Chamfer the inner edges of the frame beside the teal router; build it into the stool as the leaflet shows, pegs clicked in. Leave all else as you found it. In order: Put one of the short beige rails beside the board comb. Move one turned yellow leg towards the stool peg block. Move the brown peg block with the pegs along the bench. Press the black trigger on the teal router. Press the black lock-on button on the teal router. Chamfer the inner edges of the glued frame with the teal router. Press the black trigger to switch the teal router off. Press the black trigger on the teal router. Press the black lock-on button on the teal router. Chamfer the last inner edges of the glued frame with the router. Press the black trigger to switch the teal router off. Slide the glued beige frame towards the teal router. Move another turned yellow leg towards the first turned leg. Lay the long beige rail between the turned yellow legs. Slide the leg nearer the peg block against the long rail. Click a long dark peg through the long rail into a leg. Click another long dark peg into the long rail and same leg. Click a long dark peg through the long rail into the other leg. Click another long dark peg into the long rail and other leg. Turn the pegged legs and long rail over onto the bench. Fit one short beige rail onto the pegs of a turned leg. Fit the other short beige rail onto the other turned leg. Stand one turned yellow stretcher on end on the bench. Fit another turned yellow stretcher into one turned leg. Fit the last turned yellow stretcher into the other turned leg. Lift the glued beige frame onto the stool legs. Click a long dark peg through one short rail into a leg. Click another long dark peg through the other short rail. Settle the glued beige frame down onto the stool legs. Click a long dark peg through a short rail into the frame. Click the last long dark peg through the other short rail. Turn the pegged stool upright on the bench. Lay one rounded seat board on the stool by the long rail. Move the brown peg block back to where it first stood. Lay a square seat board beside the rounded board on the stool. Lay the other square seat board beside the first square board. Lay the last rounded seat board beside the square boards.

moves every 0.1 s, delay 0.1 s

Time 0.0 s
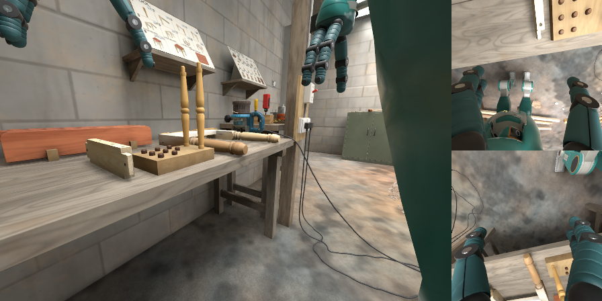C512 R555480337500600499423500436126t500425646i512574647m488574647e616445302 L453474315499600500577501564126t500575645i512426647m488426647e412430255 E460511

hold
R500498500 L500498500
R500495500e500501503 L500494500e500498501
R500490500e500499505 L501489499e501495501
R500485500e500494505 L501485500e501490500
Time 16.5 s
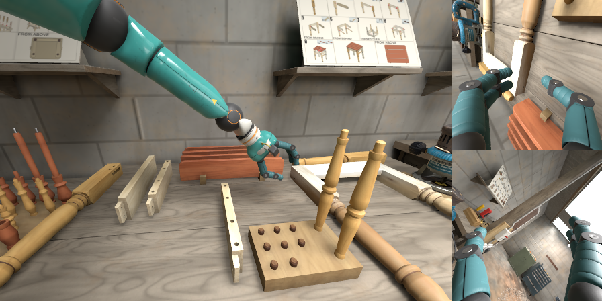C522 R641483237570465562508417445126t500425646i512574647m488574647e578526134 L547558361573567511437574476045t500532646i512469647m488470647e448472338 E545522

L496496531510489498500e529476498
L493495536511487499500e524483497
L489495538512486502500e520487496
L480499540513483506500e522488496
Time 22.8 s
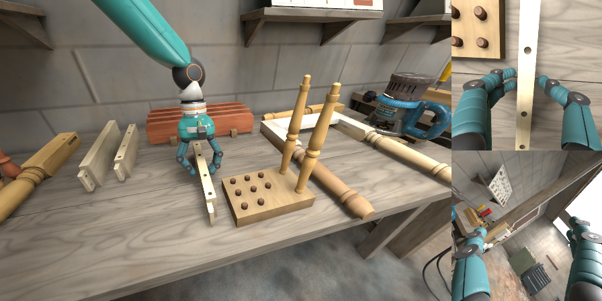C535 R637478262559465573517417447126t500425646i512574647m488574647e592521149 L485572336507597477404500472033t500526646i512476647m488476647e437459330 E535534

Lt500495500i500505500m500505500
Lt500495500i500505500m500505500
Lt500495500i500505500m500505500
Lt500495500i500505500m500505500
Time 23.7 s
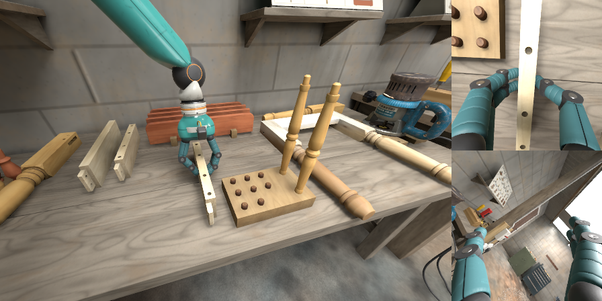C535 R637478262559465573517417447126t500425646i512574647m488574647e592521149 L485572336507597477404500472017t500517645i512483647m488483647e437459330 E535534

Lt500472485i500524489m500524489
hold
hold
L500491500
L500482500
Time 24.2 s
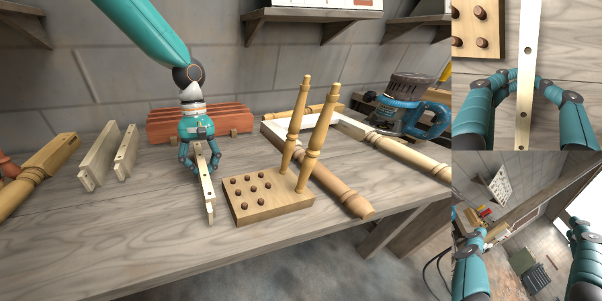C535 R637478262559465573517417447126t500425646i512574647m488574647e592521149 L485573336507597477404500472015t500516644i512483646m488483646e437459330 E535534

L500474501
L500469500e492479497
L500466500e492477496
L500469500
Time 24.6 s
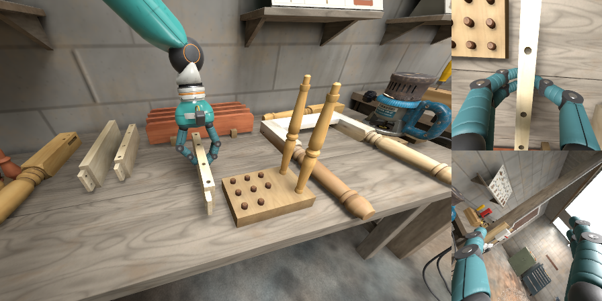C535 R637478262559465573517417447126t500425646i512574647m488574647e592521149 L485562336508597477404501472015t500516644i512483646m488483646e433451329 E535534

L500474500
L500481500
L500489500
hold
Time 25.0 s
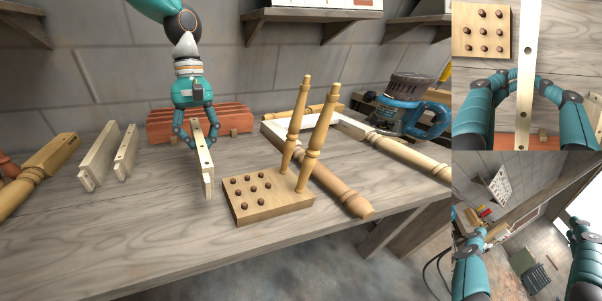C535 R637478262559465573517417447126t500425646i512574647m488574647e592521149 L485551336507597477404501472015t500516644i512483646m488483646e429445327 E535534

hold
hold
L499502506500493502500
L497505512501485503500
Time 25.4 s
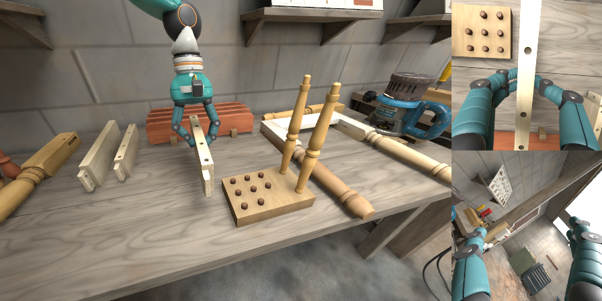C535 R637478262559465573517417447126t500425646i512574647m488574647e592521149 L485550336507597477404500470015t500516644i512483646m488483646e429444327 E535534

L496507517502479504500t500473486e498506501
L495508521503474504500
L495508523503472504500
L497506523503472503500
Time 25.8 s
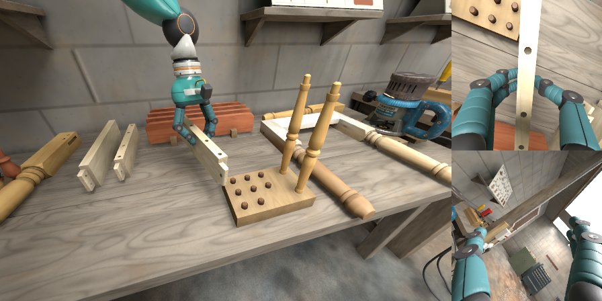C535 R637478262559465573517417447126t500425646i512574647m488574647e592521149 L483553344509598483421496439015t500516644i512483646m488483646e429446327 E535534

L498506523503472502500
L499505525503472502500e501507501
L500504525502472501500e501507501
L502503526502472499500e504505501
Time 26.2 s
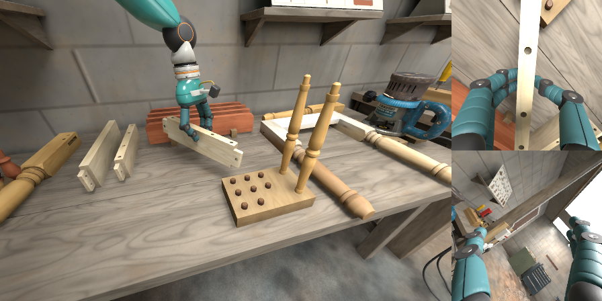C535 R637478262559465573517417447126t500425646i512574647m488574647e592521149 L483556355511599491453497412015t500516644i512483646m488483646e430449328 E535534

L503502527502472498500e506504502
L505499528502473497500
L506498527502473496500
L507495528502473494500
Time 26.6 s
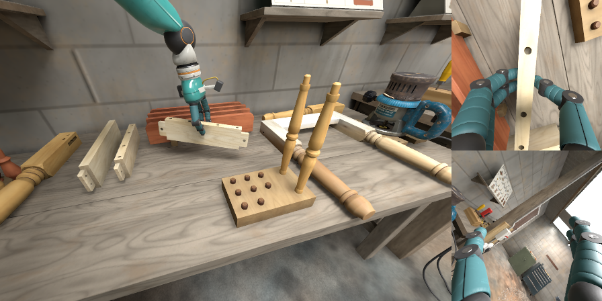C535 R637478262559465573517417447126t500425646i512574647m488574647e592521149 L485557367517599499494500400015t500516644i512483646m488483646e432451328 E535534

L506496523501478494500
L505497518500484496500
L504497510500492498500
L501499502500498499500
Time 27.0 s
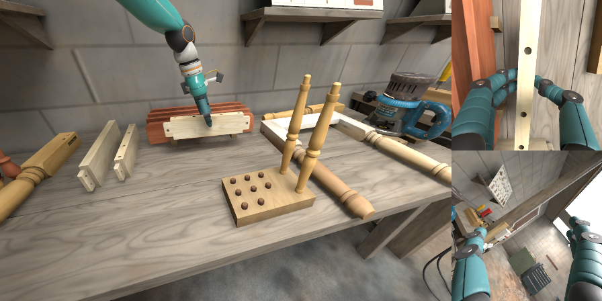C535 R637478262559465573517417447126t500425646i512574647m488574647e592521149 L487555377523597506524500403015t500516644i512483646m488483646e434453329 E535534

L500499500
hold
L500500500501500500500
L500505499
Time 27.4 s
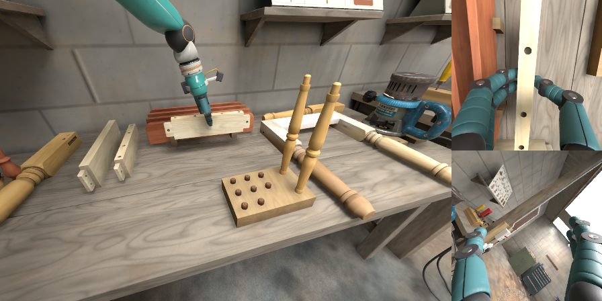C535 R637478262559465573517417447126t500425646i512574647m488574647e592521149 L487555377524597506525500403015t500516644i512483646m488483646e434454329 E535534

L500511499t500474487m500525489
L500517500501500501500e508508502
L500520501502499501500e510509502
L500520500502499500500e508511502
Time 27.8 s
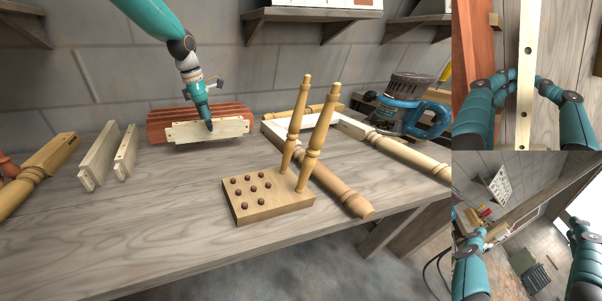C535 R637478262559465573517417447126t500425646i512574647m488574647e592521149 L487561377523597507525501403015t500516645i512483646m488483646e435456329 E535534

L500518499502499500500
L499517500
L500515500
L500511500
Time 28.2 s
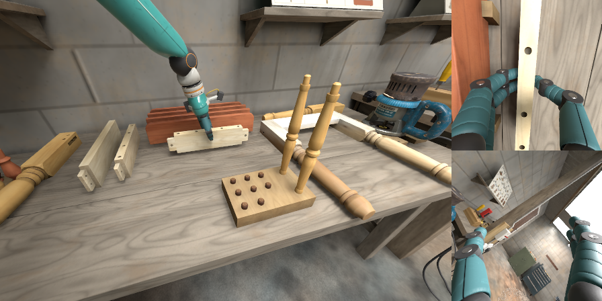C535 R637478262559465573517417447126t500425646i512574647m488574647e592521149 L487569377523597510526503404015t500516645i512483646m488483646e438461330 E535534

L500509500
L500506500
L500504500
hold
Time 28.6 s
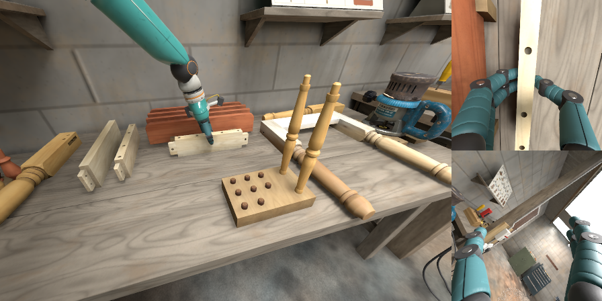C535 R637478262559465573517417447126t500425646i512574647m488574647e592521149 L487573377523597510526503404015t500516645i512483646m488483646e439465330 E535534

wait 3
L500503500t500486494i500513495m500513495
Lt500501500i500501500m500501500
Lt500501500i500499500m500499500
Lt500502500i500497500m500497500
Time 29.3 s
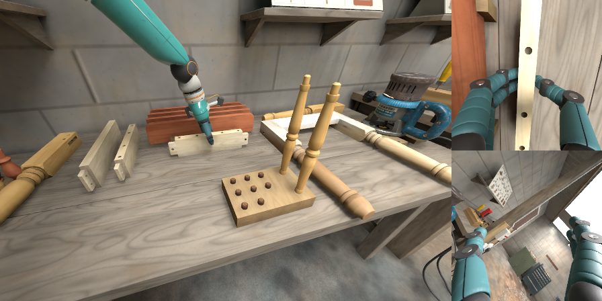C535 R637478262559465573517417447126t500425646i512574647m488574647e592521149 L487573377523597510527504404018t500518645i512483646m488483647e439465330 E535534

Lt500503500i500496500m500496500
Lt500508500i500492500m500492500
Lt500513500i500489500m500489500
hold
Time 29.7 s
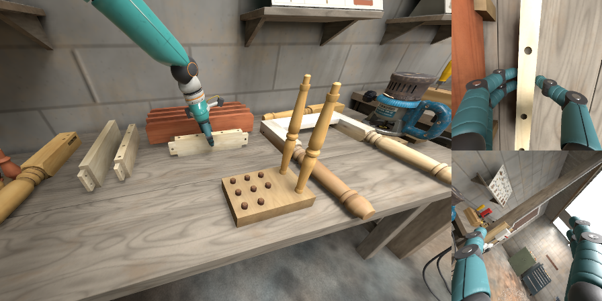C535 R637478262559465573517417447126t500425646i512574647m488574647e592521149 L487573377523597510526504404030t500523645i512477647m488477647e439465330 E535534

hold
hold
hold
L500499500
hold
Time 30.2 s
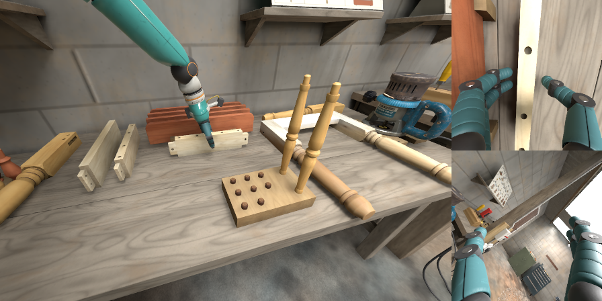C535 R637478262559465573517417447126t500425646i512574647m488574647e592521149 L487573377523597510526504404046t500532645i512470647m488469647e439465330 E535534

hold
L500498500t500500501
L500495500
L500489500
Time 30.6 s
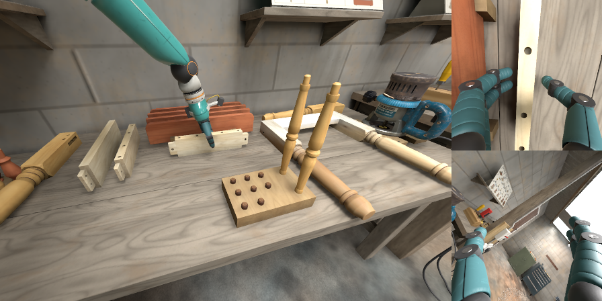C535 R637478262559465573517417447126t500425646i512574647m488574647e592521149 L488572377523597510526504404046t500532645i512470647m488469647e439465330 E535534

L499482500
L499476499
L497471498
L496469498
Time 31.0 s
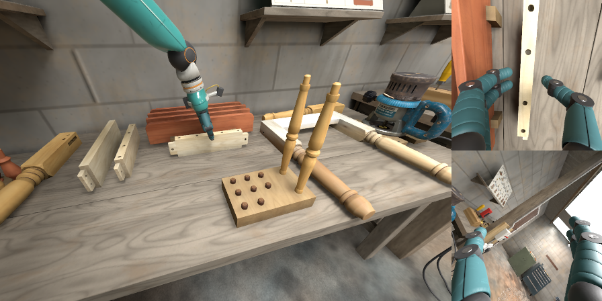C535 R637478262559465573517417447126t500425646i512574647m488574647e592521149 L487564377523597510526504404046t500532646i512470647m488469647e437459330 E535534

L495471498
L496480498
L498491500
L500498500
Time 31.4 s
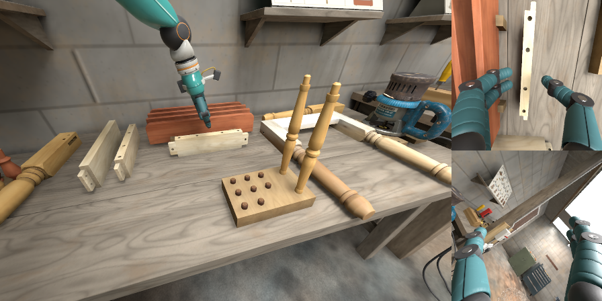C535 R637478262559465573517417447126t500425646i512574647m488574647e592521149 L485553376523597510526504404046t500532646i512469647m488469647e431450328 E535534

hold
hold
L507497497503506498500t500508500i500492500m500492500
L515495494506514495500t500511500i500489500m500489500
L521491490509519492500i500490500m500490500
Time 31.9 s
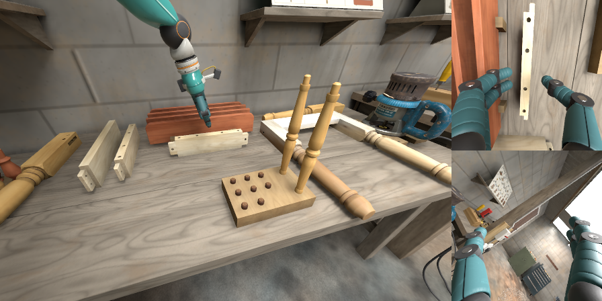C535 R637478262559465573517417447126t500425646i512574647m488574647e592521149 L487552376524596511523505403048t500534646i512468647m488468647e431450328 E535534

L525489487511522489500
L528484484512523488500
L529482482512522487500
L528479482512519485500
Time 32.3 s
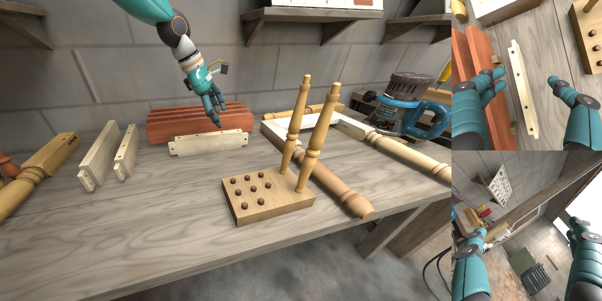C535 R637478262559465573517417447126t500425646i512574647m488574647e592521149 L498547370542589515493520402067t500543646i512459647m488459647e425449327 E535534

L525478484510515484500
L514485490503506487500
L504494497496498492500
L500498500496497496500
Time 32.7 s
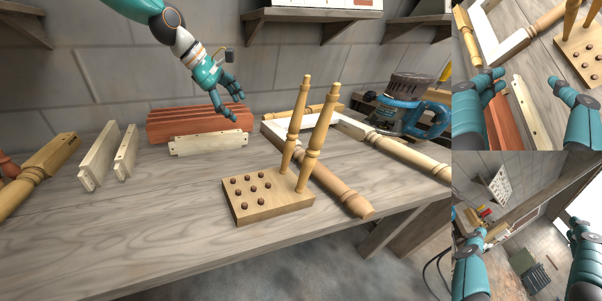C535 R637478262559465573517417447126t500425646i512574647m488574647e592521149 L508538364563576515479535409067t500543646i512459647m488458647e417452325 E535534

L500500500
hold
hold
hold
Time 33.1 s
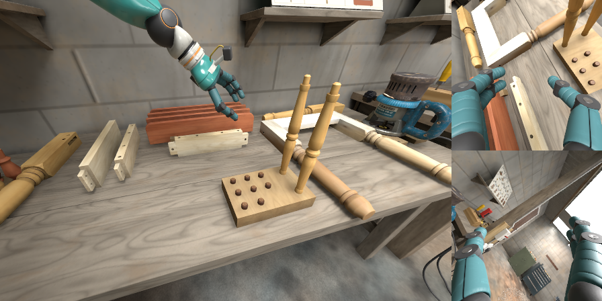C535 R637478262559465573517417447126t500425646i512574647m488574647e592521149 L508538364565574514483533407067t500543646i512459647m488458647e416454324 E535534

B497502500
B491507500
B485512499
B479516499
